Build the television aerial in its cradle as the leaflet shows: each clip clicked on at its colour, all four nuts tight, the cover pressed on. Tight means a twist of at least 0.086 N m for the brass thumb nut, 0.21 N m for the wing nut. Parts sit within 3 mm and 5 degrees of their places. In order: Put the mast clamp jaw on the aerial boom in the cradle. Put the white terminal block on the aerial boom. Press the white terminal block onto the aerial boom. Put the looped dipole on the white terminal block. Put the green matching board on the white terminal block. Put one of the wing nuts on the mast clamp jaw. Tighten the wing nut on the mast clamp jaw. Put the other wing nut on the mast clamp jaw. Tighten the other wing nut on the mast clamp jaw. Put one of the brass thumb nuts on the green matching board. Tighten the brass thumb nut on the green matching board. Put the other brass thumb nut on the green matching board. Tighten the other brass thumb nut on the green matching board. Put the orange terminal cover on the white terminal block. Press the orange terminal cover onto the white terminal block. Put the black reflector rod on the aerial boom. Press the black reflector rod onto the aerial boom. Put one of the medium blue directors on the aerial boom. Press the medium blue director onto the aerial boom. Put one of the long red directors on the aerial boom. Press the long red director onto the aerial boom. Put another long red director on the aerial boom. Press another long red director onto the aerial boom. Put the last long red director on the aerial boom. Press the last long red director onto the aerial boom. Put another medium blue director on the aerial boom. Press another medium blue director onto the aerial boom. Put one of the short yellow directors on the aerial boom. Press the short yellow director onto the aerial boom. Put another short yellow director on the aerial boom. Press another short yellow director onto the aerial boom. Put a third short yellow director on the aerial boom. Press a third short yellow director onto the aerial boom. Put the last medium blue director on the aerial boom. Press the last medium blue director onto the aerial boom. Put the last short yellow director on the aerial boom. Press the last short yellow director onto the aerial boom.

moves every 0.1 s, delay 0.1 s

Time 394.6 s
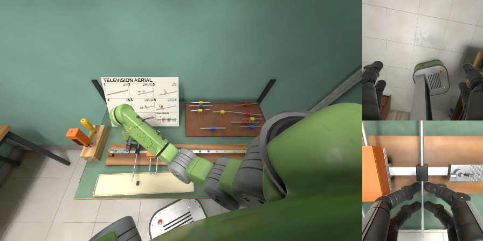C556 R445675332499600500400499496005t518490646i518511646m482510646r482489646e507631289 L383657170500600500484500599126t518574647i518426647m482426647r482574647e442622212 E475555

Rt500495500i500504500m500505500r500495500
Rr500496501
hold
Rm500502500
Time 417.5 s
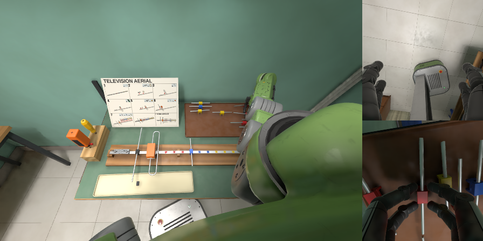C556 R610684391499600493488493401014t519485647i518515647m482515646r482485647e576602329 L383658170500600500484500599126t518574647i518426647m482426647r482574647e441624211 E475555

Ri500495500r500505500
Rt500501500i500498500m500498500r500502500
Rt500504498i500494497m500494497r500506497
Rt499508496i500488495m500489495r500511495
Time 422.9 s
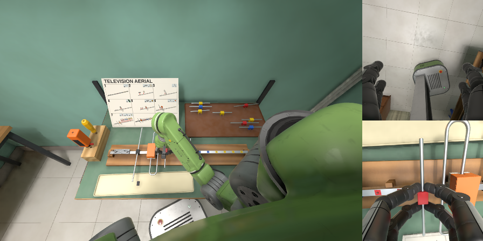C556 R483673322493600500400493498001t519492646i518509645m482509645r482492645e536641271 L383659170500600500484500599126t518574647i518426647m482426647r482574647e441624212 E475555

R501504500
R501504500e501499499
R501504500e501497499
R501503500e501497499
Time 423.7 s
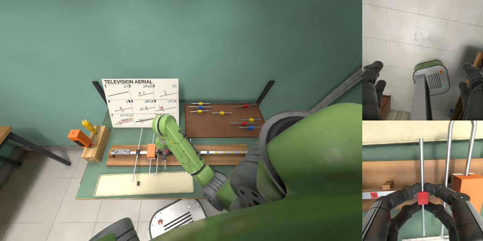C556 R483677322493600500400493498001t519492646i518509645m482509645r482492645e537642270 L383660170500600500484500599126t518574647i518426647m482426647r482574647e441625212 E475555

R501505500
hold
R501501500
hold
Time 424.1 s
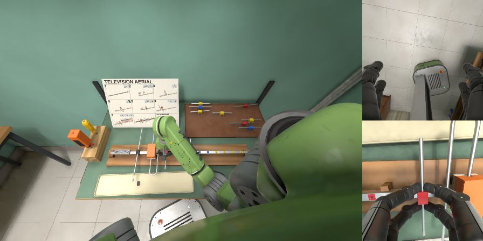C556 R482678322493600500400493498001t519492646i518509645m482509645r482492645e537643270 L383660170500600500484500599126t518574647i518426647m482426647r482574647e441625212 E475555

hold
Rt500504498i500493497m500495498r500506498
Rt500501500i500499500m500499500r500501500
Rt500499500i500501500m500501500r500499500
Rt500498500i500502500m500502500r500498500
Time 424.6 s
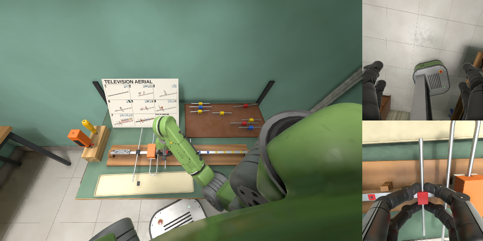C556 R482678322493600500400493498003t519491646i518510646m482510645r482491646e537643270 L383660170500600500484500599126t518574647i518426647m482426647r482574647e441625212 E475555

Rt500498500i500502500m500502500r500498500
Rt500497500i500503500m500503500r500497500
Rt500491501i500509501m500509501r500491501
Rt499490500i500511501m500512501r500489501
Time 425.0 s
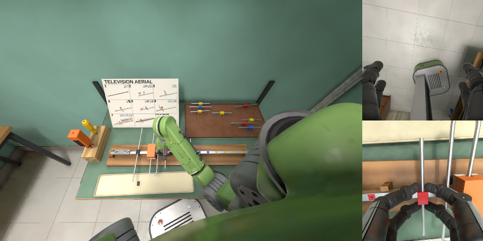C556 R483679322493600500400493498007t519488646i518511645m482511645r482489645e537643270 L383660170500600500484500599126t518574647i518426647m482426647r482574647e441625212 E475555

Rt499493500i500511501m500512501r500490501
Rt500498500i500504500m500504501r500497500
R501498500i500499500m500499500
R501494500m500497500r500502500
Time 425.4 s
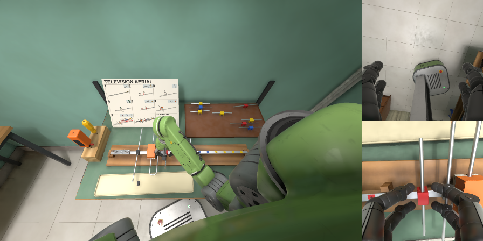C556 R483679322493600500400493498026t518480646i518522646m482522646r482479646e537643270 L383660170500600500484500599126t518574647i518426647m482426647r482574647e441625212 E475555

R501491500m500498500
R500491499
R501494499
R501497500
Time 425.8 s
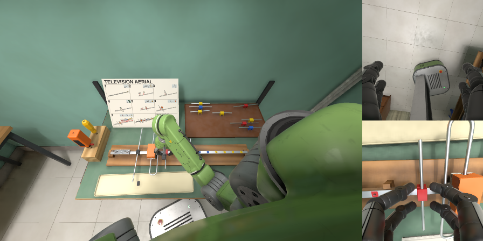C556 R482675322493600500400493498023t519480646i518519646m482520646r482481646e536641270 L383660170500600500484500599126t518574647i518426647m482426647r482574647e441625212 E475555

hold
R501499500
hold
R501499500501500500500t500504500i500496500m500496500r500504500
R501499501503500499500
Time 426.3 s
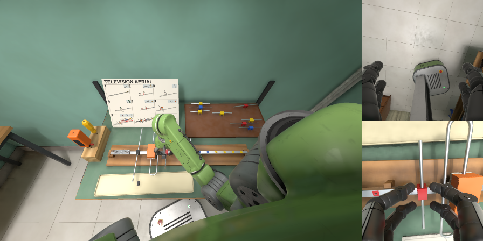C556 R483675322493600501400493498022t519481646i518519646m482519646r482481646e536641270 L383660170500600500484500599126t518574647i518426647m482426647r482574647e441625212 E475555

R500498502505500499500t500504500i500496500m500496500r500504500
R500497503505500499500t500504500i500496500m500496500r500504500
R500498503505500499500t500504500i500496500m500496500r500504500
R501498503506500498500t500504500i500496500m500496500r500504500
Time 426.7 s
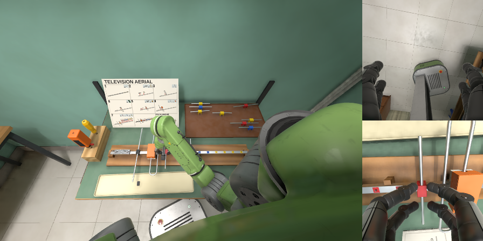C556 R482674323495600508400495498011t519487646i518514646m482514646r482486646e537642269 L383660170500600500484500599126t518574647i518426647m482426647r482574647e441625212 E475555

R501498502506500498500t500504500i500496500m500496500r500504500
R501498502506500499500t500504500i500496500m500496500r500504500
R501498502505501499500t500504500i500496500m500496500r500504500
R501498502505501498500t500504500i500496500m500496500r500504500
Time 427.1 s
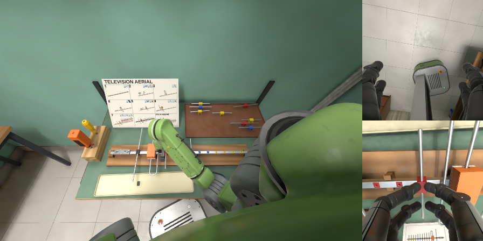C556 R482673325497599516400498498002t519491646i518509646m482510646r482491646e537643268 L383660170500600500484500599126t518574647i518426647m482426647r482574647e441625212 E475555

R500498502506500498500t500504500i500495500m500496500r500505500
R500498503506500499500t500503500m500496500
R501499502504500499500t500502499i500496499m500497499r500503499
R501502501t500504498i500494497m500494497r500506497
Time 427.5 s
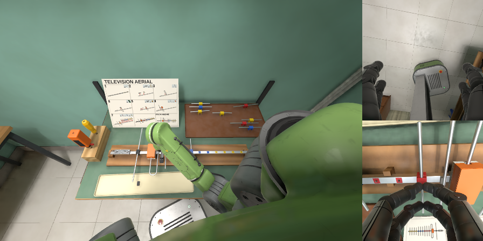C556 R482673326499597524400500498000t519494647i518507647m482507647r482494647e538643267 L383660170500600500484500599126t518574647i518426647m482426647r482574647e441625212 E475555

R501505500t500505498i500494497
R501505500
R502507500t500507497i500491496m500491496r500509496
R502509500t500513494i500482491m500482491r500517491
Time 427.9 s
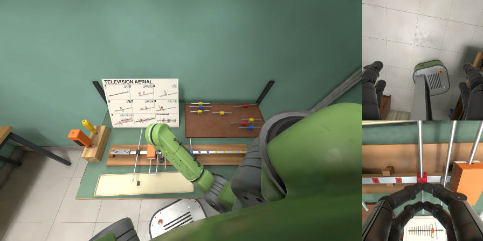C555 R482674326500597524400500498000t519494646i518506646m482507646r482495646e538643268 L383660170500600500484500599126t518574647i518426647m482426647r482574647e441625212 E475555

R501510500t500518491i500475486m500476487r500524486
R501512500500500500500t500517491
R500501501
hold
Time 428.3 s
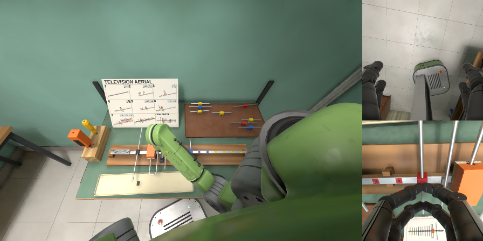C555 R482674326500597524400500498000t518495646i518505646m482505646r482495646e537643268 L383660170500600500484500599126t518574647i518426647m482426647r482574647e441625213 E475555

R500501502
hold
hold
hold
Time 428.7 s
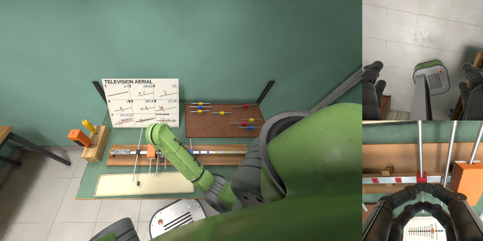C555 R482674326500597524400500498000t519495646i518505646m482505646r482495646e538643267 L383660170500600500484500599126t518574647i518426647m482426647r482574647e441625212 E475555

R508495504500496499500r500523487
R516491511498489498500t500512494i500481490m500482490r500518490
R529491522497480496500t500502498i500494497m500494497r500506497
R540495531496472494500t500494500i500505500m500505500r500494500
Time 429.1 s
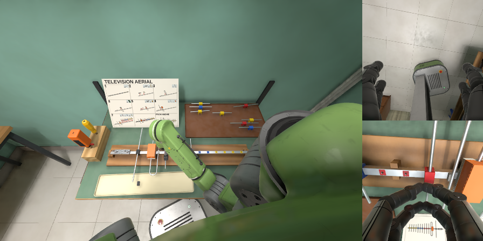C556 R488671331499598521402503482000t519495646i518505646m482506646r482495646e539642268 L383660170500600500484500599126t518574647i518426647m482426647r482574647e441625212 E475555

R547498536495466493500t500493501i500507501m500507501r500492501
R549500538495464493500
R550501538495463493500
R551502538495464494500
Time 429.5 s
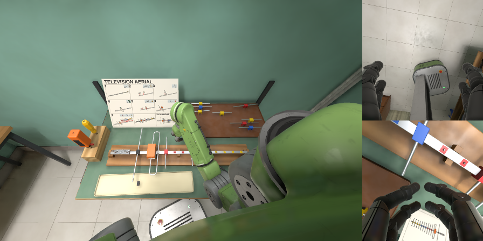C556 R505671344499599514419507441007t519488647i518511646m482512646r482488647e538639271 L383660170500600500484500599126t518574647i518426647m482426647r482574647e441625212 E475555

R552501536496466495500
R554501533496468496500
R555501531496471497500
R557501528497474498500
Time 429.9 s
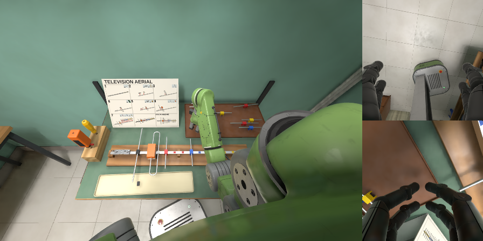C556 R530672360499600505461504408008t519488647i518512647m482512647r482487647e540633285 L383660170500600500484500599126t518574647i518426647m482426647r482574647e441625212 E475555

R558501524498477498500
R560501521498481498500
R560501516499485499500
R562501513499489499500
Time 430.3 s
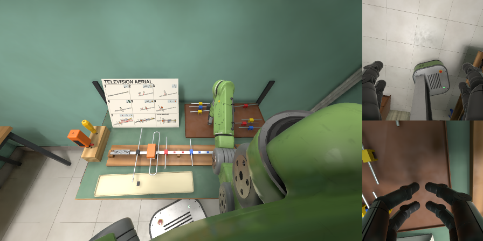C556 R554673370499600501489501401008t519488647i518512647m482512647r482487647e546628294 L383660170500600500484500599126t518574647i518426647m482426647r482574647e441625211 E475555

R562501509499492499500
R562501508500494499500
R559504507500495499500
R553507506500496499500
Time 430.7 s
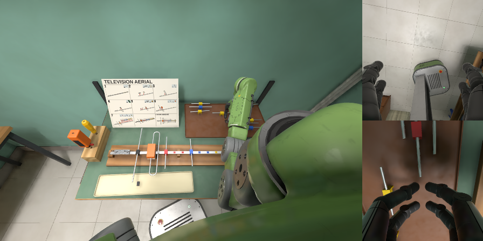C556 R579674374498600499499499400008t519488647i518512647m482512647r482487647e556624302 L383659170500600500484500599126t518574647i518426647m482426647r482574647e441625211 E475555

R537511504
R521513502501499498500
R508509500
hold
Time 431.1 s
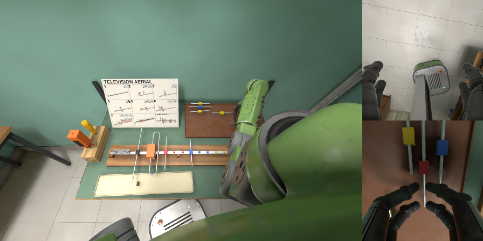C556 R590679375499600500502500400008t519488647i518512647m482512647r482487647e560624305 L383659170500600500484500599126t518574647i518426647m482426647r482574647e441625211 E475555

hold
R500499499500500500500
hold
hold
